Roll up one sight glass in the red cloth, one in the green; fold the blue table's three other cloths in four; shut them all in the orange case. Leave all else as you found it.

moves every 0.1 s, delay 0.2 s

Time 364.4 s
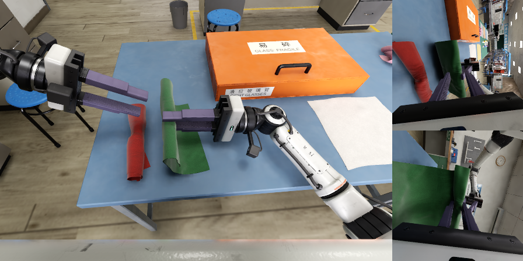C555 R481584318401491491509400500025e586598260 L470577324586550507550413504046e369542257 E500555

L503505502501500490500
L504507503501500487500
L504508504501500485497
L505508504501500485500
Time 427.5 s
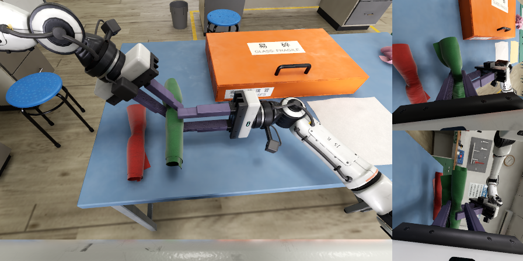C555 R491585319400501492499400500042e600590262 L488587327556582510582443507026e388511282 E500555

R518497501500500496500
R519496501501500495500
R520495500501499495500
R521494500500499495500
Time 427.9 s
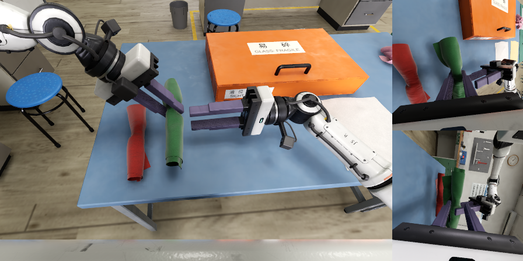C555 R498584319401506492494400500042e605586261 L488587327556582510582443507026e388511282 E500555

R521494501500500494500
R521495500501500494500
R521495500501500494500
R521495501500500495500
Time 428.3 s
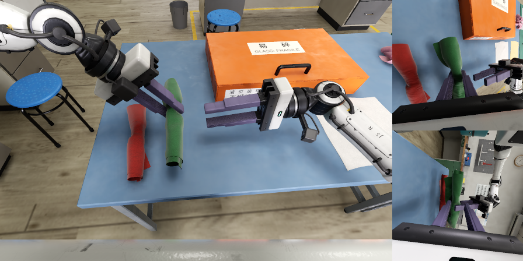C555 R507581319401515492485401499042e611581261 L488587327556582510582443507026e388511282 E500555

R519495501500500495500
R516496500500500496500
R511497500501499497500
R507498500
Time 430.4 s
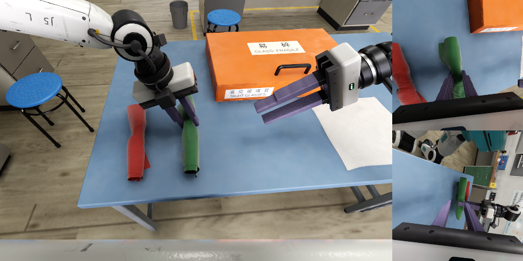C555 R537578317420560494440420495042e627557259 L497601327530595504595469508026e414505296 E500555

R504503497500500495500 L485509499498500513500
R502502498500500497500 L483508499498500513500
R501501499500500498500 L482506498499500513500
L482505498499500513500
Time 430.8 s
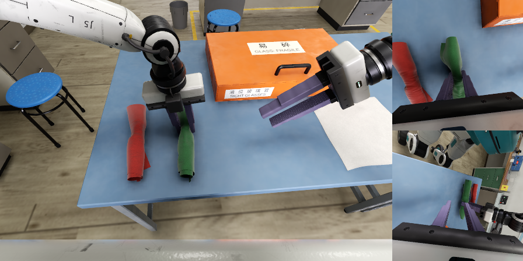C555 R540579316428569494431428494042e628555259 L492607327511599501599489508026e425504299 E500555

L482504498499500512500
L484503499499500511500
L486503499499500511500
L489502499499500509500
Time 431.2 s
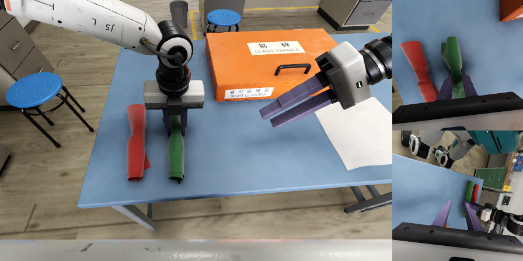C555 R540580315429570494430429494042e628554260 L485609326492600500599508508026e432503300 E500555

L491502499499500506500
L494501499500500504500e500506502
L496501499500500503500e498508503
hold
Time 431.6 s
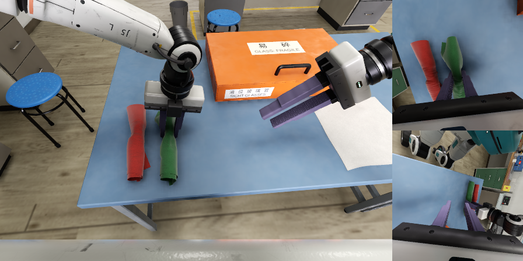C555 R540580315429570494430429494042e628555260 L480611326479598498597521508026e437504300 E500555

hold
hold
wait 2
L500500500500500499500
hold
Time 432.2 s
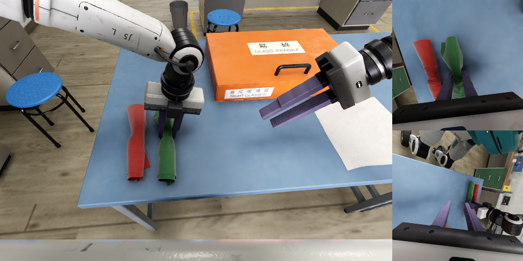C555 R540580315429570494430429494042e628555260 L479611326476597498597524508026e436506301 E500555

hold
L500500500500499499500
hold
hold
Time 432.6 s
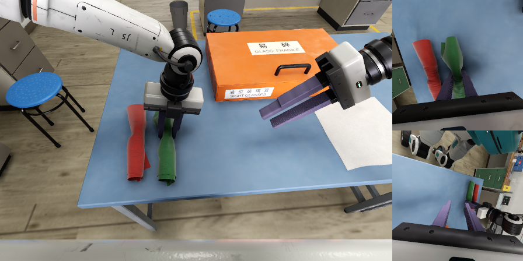C555 R540580315429570494430429494042e628555260 L479611326478597498597522508026e435506301 E500555

hold
L500500500500500500514
hold
hold
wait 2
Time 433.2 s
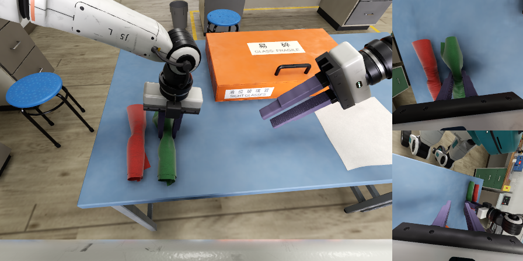C555 R540580315429570494430429494042e628555260 L479611326478598498597522509032e435506301 E500555

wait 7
L501499500
L501497500500500501503
L502493500
L503490500500500500504
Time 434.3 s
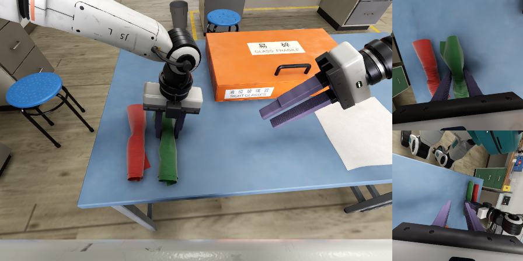C555 R540580315429570494430429494042e628555260 L479611326478598498597522509040e435506301 E500555

L503488500
L503486500
L502484500
L499482499499501499500
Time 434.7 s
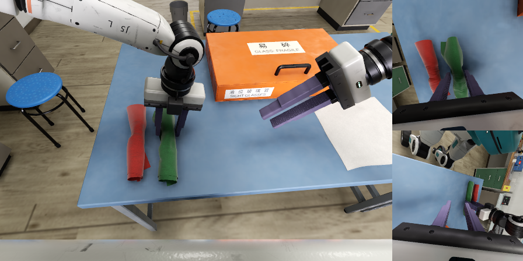C555 R540580315429570494430429494042e628555260 L480607326478597498597523509044e435504300 E500555

L492480497500501497500
L486477494500500496497
L480473492500500494500
L475471490500500493500
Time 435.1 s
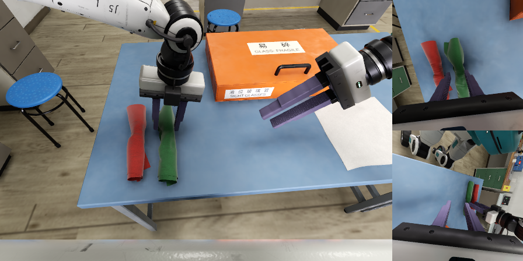C555 R540580315429570494430429494042e628555260 L478598325480598499598520508044e428498297 E500555

L473470489500500492497
L473470489500500492500
L476473490500500494500
L480478492500500495500
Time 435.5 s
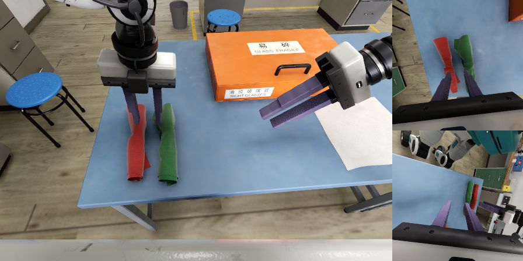C555 R540580315429570494430429494042e628555260 L469587321490600499599510508040e413493290 E500555

L486485494500500497500
L491491496500499498500
L496496498
L499499500499500500500
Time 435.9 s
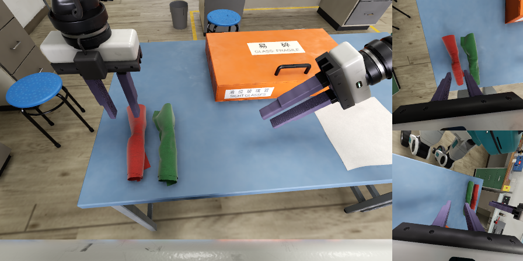C555 R540580315429570494430429494042e628555260 L460577317499600500600501508040e397492279 E500555

hold
L500500500
hold
B500500497
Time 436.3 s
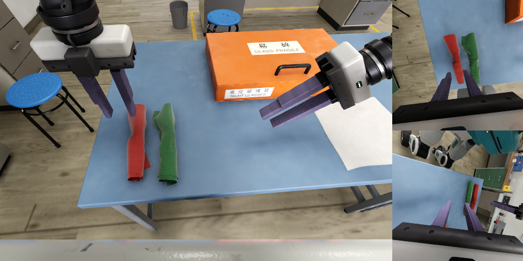C555 R540580315429570494430429494042e628555260 L459576317500600500600500508040e397492279 E500555

B500500491
B500500484
B500500477
R501500500 B500500470
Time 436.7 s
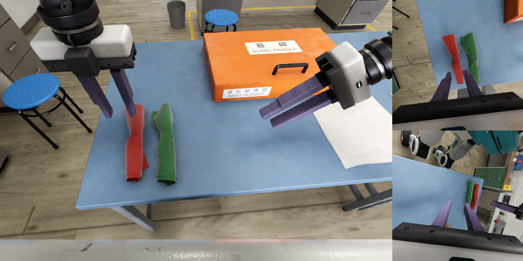C555 R540580315429570494430429494042e627555260 L459576317500600500600500508040e396492278 E500555

B500500464
L501500500 B500500458
B500500453
B500500447
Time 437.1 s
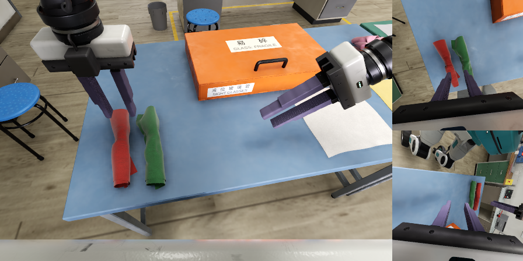C555 R541580315429570494430429494042e628554259 L459576317500600500600501508040e397492279 E500555

B500500442
R501500499 B500500437
L500500501 B500500433
B500500429
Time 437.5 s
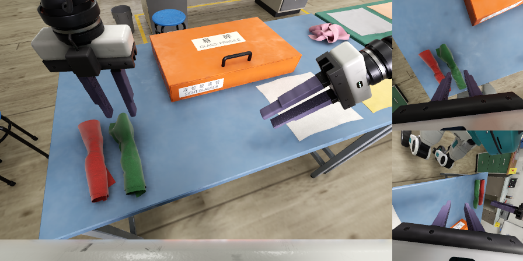C555 R541580315429570494430429494042e627554262 L459576317499600499600501508040e395492277 E500555

L501500500 B500500426
B500500423
B500500420
B500500418
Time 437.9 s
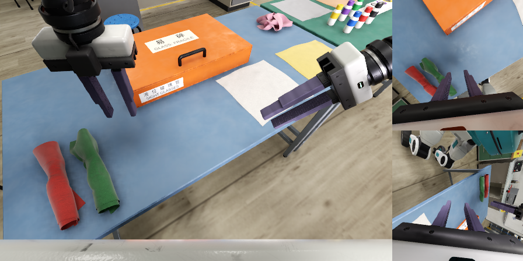C555 R541580315429570494430429494042e627554263 L459576317499600499600501508040e395492276 E500555

B500500417
B500500416
B500500416
B500500416
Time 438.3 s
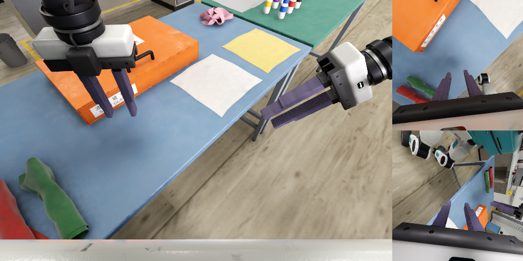C555 R541580315429570494430429494042e627554263 L459576317499600499600501508040e395492276 E500555

B500500417
B500500418
B500500420
B500500422
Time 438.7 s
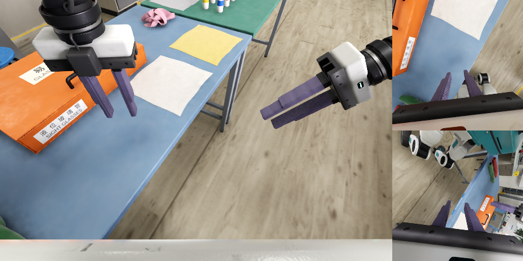C555 R541580315429570494430429494042e627554263 L459576317499600499600501508040e395492276 E500555

B500500425
B500500429
B500500433
B500500437
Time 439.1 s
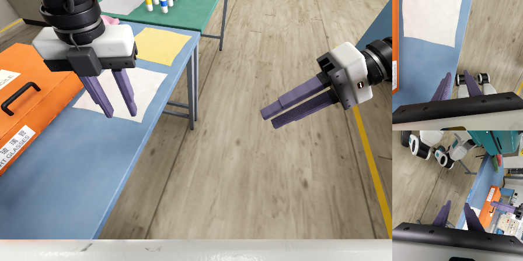C555 R541580315429570494430429494042e627554262 L459576317499600499600501508040e396492277 E500555

B500500441
L499500500 B500500446
B500500451
B500500457
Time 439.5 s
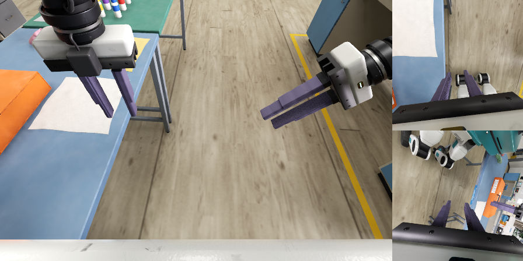C555 R541580315429570494430429494042e628554259 L459576317499600499600501508040e397492279 E500555

R499500500 B500500463
B500500470
B500500476
B500500483
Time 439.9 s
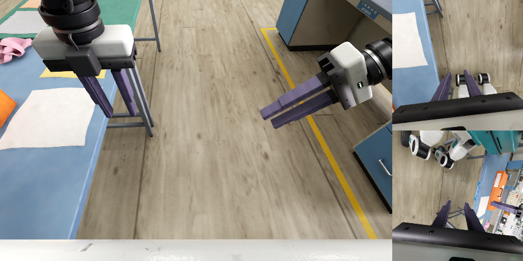C555 R541580315429570494430429494042e627554261 L459576317499600499600501508040e396492278 E500555

R499500501 L499500499 B500500489
hold
B505500500
B514500501
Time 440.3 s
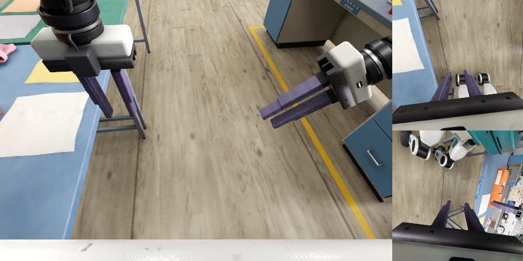C555 R540580315429570494430429494042e628555260 L459576317499600500600501508040e397492279 E500555

B525500500
L500501502 B536500500
B544500500
B551500501
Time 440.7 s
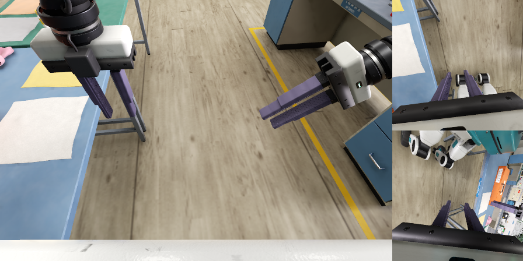C555 R540580316429570494430429494042e628555258 L459576317500600500600500508040e397492277 E500555

B557500501
B563500501
B566500500
B567500500
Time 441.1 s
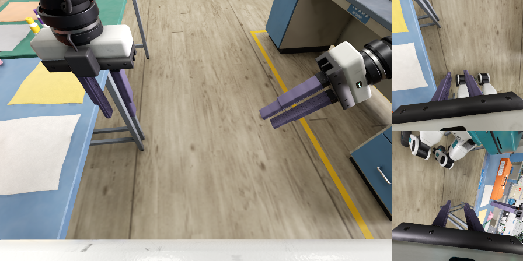C555 R540580316429570494430429494042e628555256 L459576317500600500600500508040e397492276 E500555

B567500501
B565500501
B562500501
B557500500
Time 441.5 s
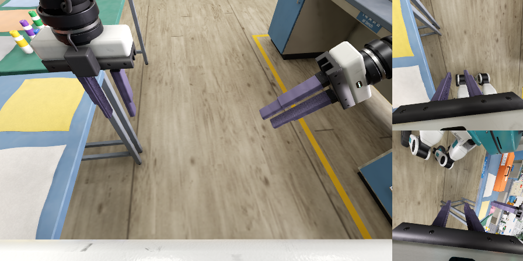C555 R540580315429570494430429494042e628555259 L459576317500600500600500508040e397492279 E500555

B551500500
B544500501
B535500501
B526500500
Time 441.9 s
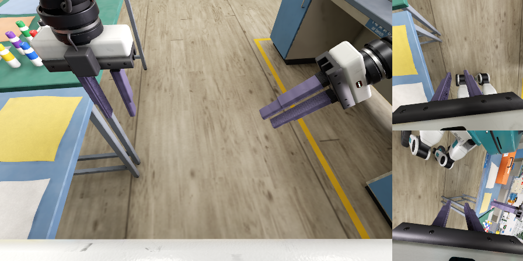C555 R540580315429570494430429494042e628555257 L459576317500600499600501508040e397492276 E500555

B515500500
B506500501
B501500504
B501500509
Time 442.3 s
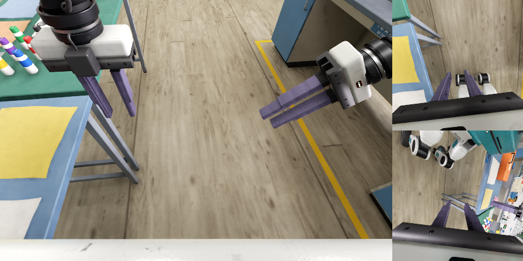C555 R540580315429570494430429494042e628555259 L459576317500600499600501508040e397492279 E500555

B503500516
B505500523
B506500530
L499500500 B507500536
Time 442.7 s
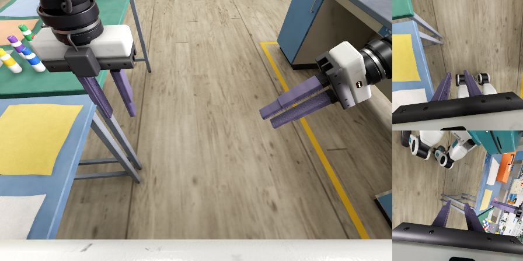C555 R540580315429570494430429494042e628555258 L459576317499600500600501508040e397492280 E500555

B508501541
B510501547
R499500500 B511500553
B511500558
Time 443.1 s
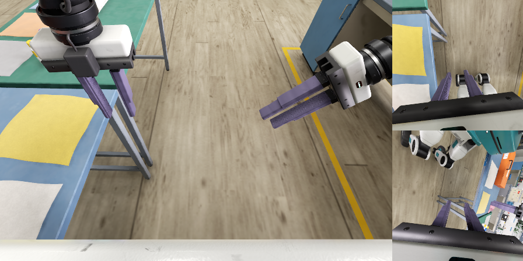C555 R540580315429570494430429494042e628555257 L459576317500600500600501508040e398492280 E500555

B511501562
B512501566
R499500501 L499500500 B514501570
B515501574
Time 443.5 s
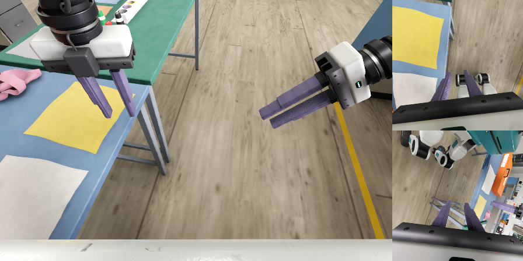C555 R540580315429570494430429494042e629555256 L459576317500600500600500508040e398492281 E500555

B515501577
B515501579
B515501581
B516501583
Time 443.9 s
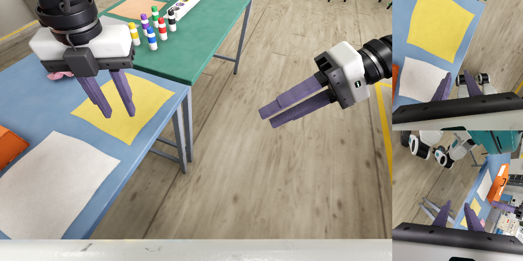C555 R540580316429570494430429494042e629555255 L459576317500600500600500508040e398492281 E500555

B516501584
B516501584
B516502584
B516502584
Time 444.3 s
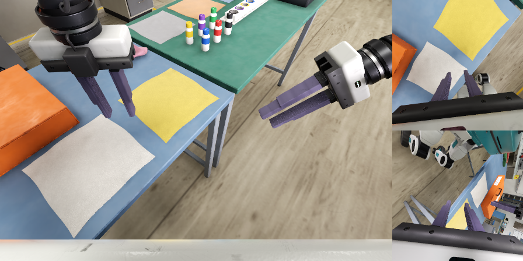C555 R540580316429570494430429494042e627555260 L459576317500600500600500508040e396492279 E500555

B516501583
B515501581
B515501579
B515501576
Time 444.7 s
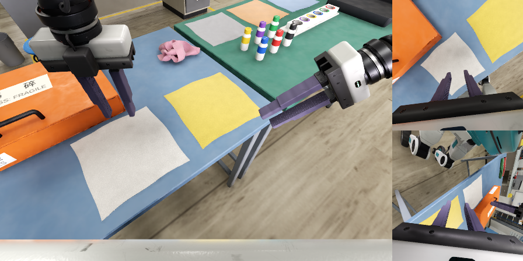C555 R540580316429570494430429494042e629555255 L459576317500600500600500508040e398492281 E500555

B514501573
B513501570
B513501566
B512501562
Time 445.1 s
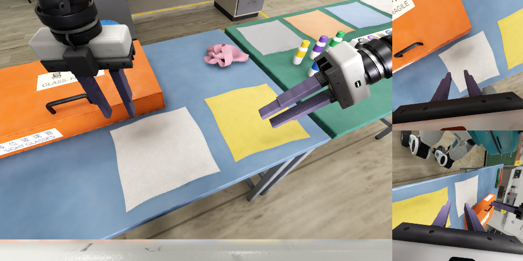C555 R540580316429570494430429494042e628555256 L459576317500600500600500508040e398492281 E500555

B511500557
B510500552
R501500499 B509500546
B507501540
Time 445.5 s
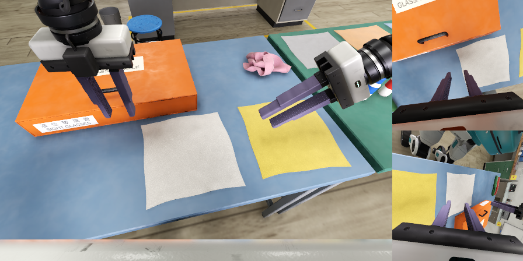C555 R540580316429570494430429494042e627555260 L459576317500600500600500508040e396492279 E500555

B506500535
B506500529
L501500500 B505500522
B503500515
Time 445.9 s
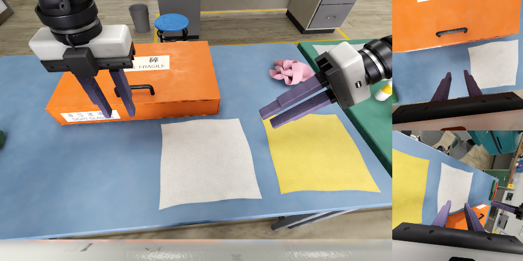C555 R540580315429570494430429494042e628555258 L459576317500600500600500508040e397492280 E500555

R501499499 L501500500 B501500509
hold
hold
hold
